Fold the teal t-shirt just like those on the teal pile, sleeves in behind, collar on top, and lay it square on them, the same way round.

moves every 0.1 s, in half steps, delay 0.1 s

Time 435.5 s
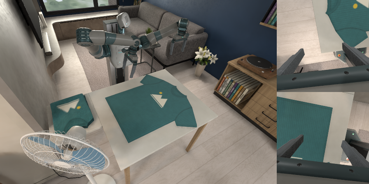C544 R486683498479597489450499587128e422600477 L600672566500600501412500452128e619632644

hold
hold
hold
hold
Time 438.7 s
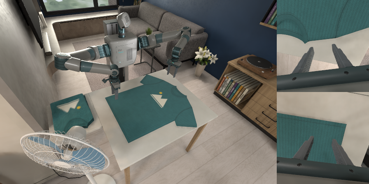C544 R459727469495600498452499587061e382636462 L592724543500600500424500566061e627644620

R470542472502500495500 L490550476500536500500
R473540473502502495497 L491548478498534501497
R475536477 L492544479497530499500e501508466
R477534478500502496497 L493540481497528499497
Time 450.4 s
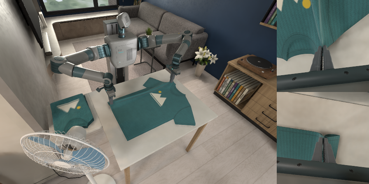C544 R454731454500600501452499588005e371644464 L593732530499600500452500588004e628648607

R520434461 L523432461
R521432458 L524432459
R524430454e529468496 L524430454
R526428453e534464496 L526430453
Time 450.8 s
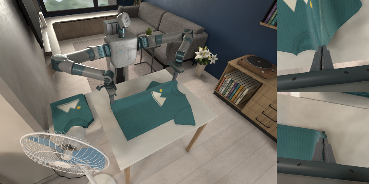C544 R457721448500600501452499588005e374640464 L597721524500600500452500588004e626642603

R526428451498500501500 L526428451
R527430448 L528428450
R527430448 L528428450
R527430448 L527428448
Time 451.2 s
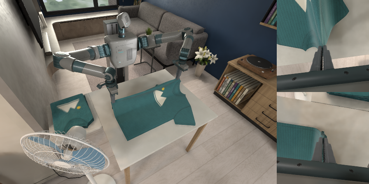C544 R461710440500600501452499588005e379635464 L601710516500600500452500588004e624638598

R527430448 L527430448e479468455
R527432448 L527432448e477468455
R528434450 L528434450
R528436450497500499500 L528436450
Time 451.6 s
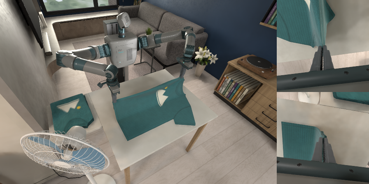C544 R466699431500600501452499588005e386631463 L606699507500600500452500588004e621633592

R526440453e552476496 L527438452
R524444454e552478496 L524442454
R523446457e552480496 L522446460
R520450461e552484496 L520452461
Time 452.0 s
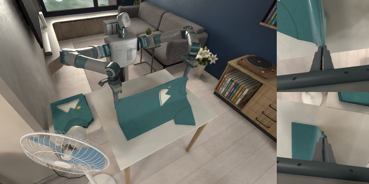C544 R470690423500600500452500588005e394627462 L610690499500600500452500588004e618629585

R519456463e549488495 L520456465
R516462469e546490497 L518462469
R511474478 L511472478
hold
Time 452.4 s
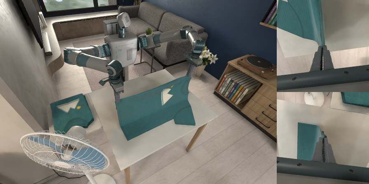C544 R474683417500600500452500588005e400624462 L613683493500600500452500588004e614626579

hold
hold
hold
hold
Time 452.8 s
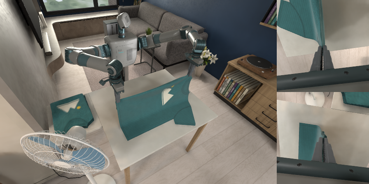C544 R474682416500600500452500588005e402624462 L614682492500600500452500588004e613626577

hold
hold
hold
hold
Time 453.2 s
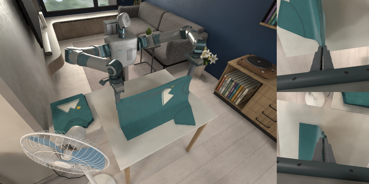C544 R474682416500600500452500588005e402624462 L614682492500600500452500588004e613626577

hold
hold
hold
hold
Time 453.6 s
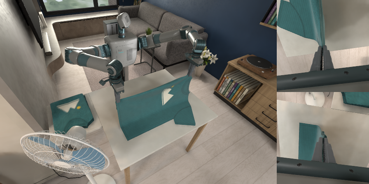C544 R474682416500600500452500588005e402624462 L614682492500600500452500588004e613626577

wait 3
R493504513 L495504512
R489510522 L489510522
R484516531 L484516531
R481518534 L481518534
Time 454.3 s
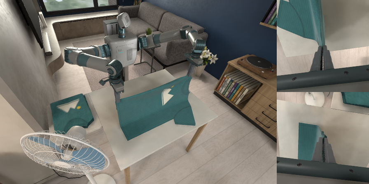C544 R474683417500600499452500588005e401624462 L613683493500600500452500588004e614626578

R480522535 L481522537
R480524535 L481524537e514508527
R479526538 L480528539e515508529
R477528539 L480528539e513508529
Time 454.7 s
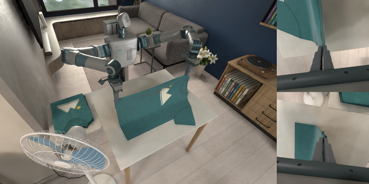C544 R471687422500600499452501588005e395625463 L610687498501600500452500588004e617628583

R476530541 L478532540e515512529
R477534543 L477534543e515516530
R477536543 L477534543e515516530
R475538544 L475538544e515520530
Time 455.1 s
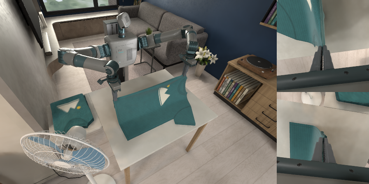C544 R468692428500600499452501588005e389627464 L607692504501600500452501588004e619629589

R475540544 L475540544e514520527
R475542544 L475542544e514520531
R476546546 L476546546500500500500e514522531
R476548546 L476548546e515522533
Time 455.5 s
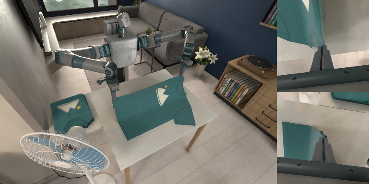C544 R464698435500600499452501588005e383630464 L603698511501600500452500588004e621632595

R476552546499500498500 L476552546498500501500
R473552545 L476552546
R475552544 L475552544497500499500
R475550544 L477548543
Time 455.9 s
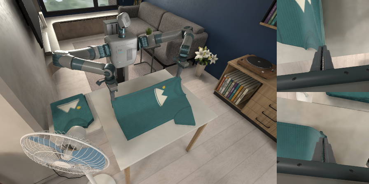C544 R460707442501600499452501588005e378633465 L600707518501600499452501588004e624636600

R477546543500500500500e473518505 L476546541
R476544541497500499500e476516506 L478542540
R478540540e479514506 L478540540
R478538540 L480538539499500498500
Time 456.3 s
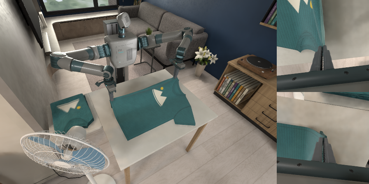C544 R457715449501600498452502588005e373637466 L596714524501600498452502588004e626639605

R479536538 L480538539
R479536538 L480536539497500499500
R479538538500500500500 L480536539e505516522
R479538538 L479538538
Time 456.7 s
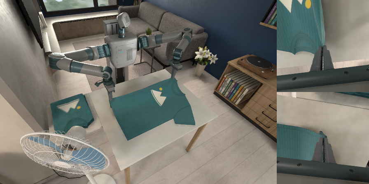C544 R453721454501600497452503588005e369639467 L593721530502600498452503588004e627643609

R478540540497500499500 L478542540
R477544543 L476544541499500498500
R476548546 L475546544
R476548546499500498500 L475548544497500499500
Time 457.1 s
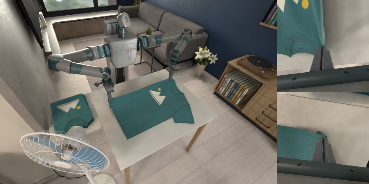C544 R450728460502600496452504588005e366643468 L590728536502600497452504588004e628646613

R476546541499500498500e482522505 L479546542
R479542538 L479542538497500499500
R482536531 L483536533
R485530528 L485530528
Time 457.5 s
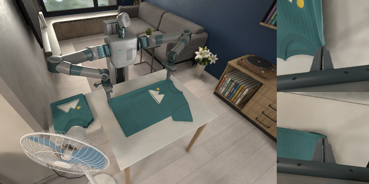C544 R446735467502600496452505588005e362647469 L586735543503600496452505588004e629650617

R486526525 L488526524
R489522522 L489522522
R489518519 L491518518
R491514513 L492514515
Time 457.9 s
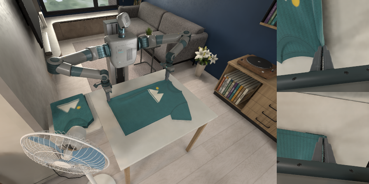C544 R444740471503600496452505588005e361650469 L584740547503600495452506588004e629653618

R494510510 L496510509
hold
hold
hold
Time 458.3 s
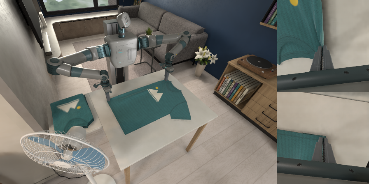C544 R443742473503600496452505588005e360651469 L583742548503600495452506588004e629654619

hold
R498498501500500500513 L497498504500500500514
R499498503500500500525 L497498504501500502526
R497496504 L498496505503500501500
R498492505503500501508 L498494505504500503508
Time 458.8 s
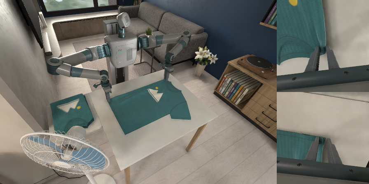C544 R443742473503600496452505588030e360651469 L583742549503600495452505588030e629654619

R496484506504500503500 L496484506505500502500e499486494
R496472506506500504506 L496472506505500502506e498480496
R498456505506500504500 L496456505505500502500e496474497
R499446503 L498446501504500503500e495476498
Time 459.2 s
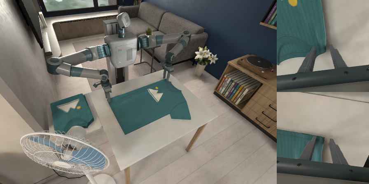C544 R443740473502600497452503588044e360650469 L583740550501600498452503588044e629653619

R500454500504500503500 L498454501504500503500e496478502
Le498486501
hold
hold
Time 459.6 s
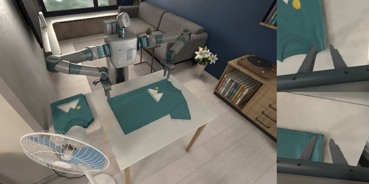C544 R443733474500600500452500588044e360647470 L582733550500600499452501588044e628650619

hold
hold
R507476487500500500503 L507476487500500500503
R518454473500500500506 L517454471500500500506
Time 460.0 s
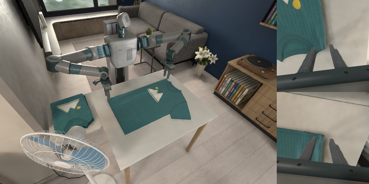C544 R443733473500600500452500588044e360646470 L582733550500600500452500588045e628649619

R527444457e521468494 L524444454
R532450448e529468490 L528450445
R537468436e541474484 L534466435
R543482426e549482477 L541482425
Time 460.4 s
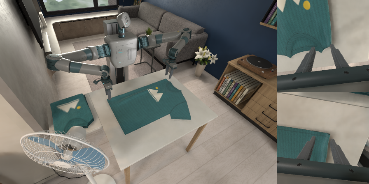C544 R447725467500600500452500588050e363643469 L586725542500600500452500588050e628646617

R551492411e555488472 L549492410
R557496401e567492468 L555498400
R562498392e575494466 L559498391
R563498390e579498466 L560498389
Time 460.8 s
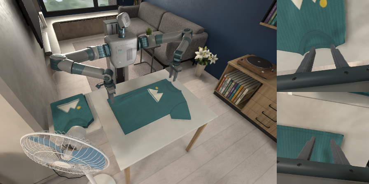C544 R455724453499600501452499588050e372640465 L594724528499600501452499588050e627643607

R563498390e582500467 L560498389
R560498393e581502470 L557498392
R555500405 L551498402
R547500416 L546500414
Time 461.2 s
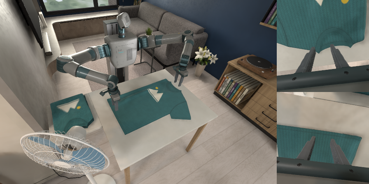C544 R465724435499600501452499588050e384640460 L604724511499600501452499588050e625642594

R539504431 L540502428
R533506441 L533508441
R526516451 L526514451
R523522457 L523524457e487514453
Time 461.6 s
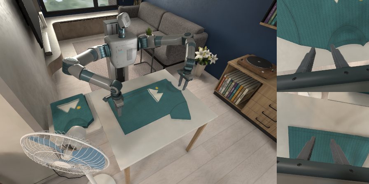C544 R472725424499600501452499588050e394641457 L610725499499600500452499588050e622644583

R518530464 L520530465
R514532470 L515532472
R511524481 L510524484
L504512491
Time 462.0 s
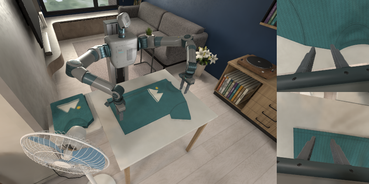C544 R475730418500600501452499588050e400644455 L613730493500600500452500588050e621646577

hold
hold
hold
R500516500 L496516502
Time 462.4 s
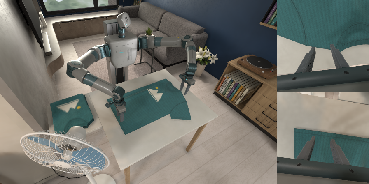C544 R476731417500600500452500588050e401645455 L614731492500600500452500588050e621647576

R504532498 L496534500
R505544497e519520493 L496548502
R506548495 L498550501
R504544495 L498544501
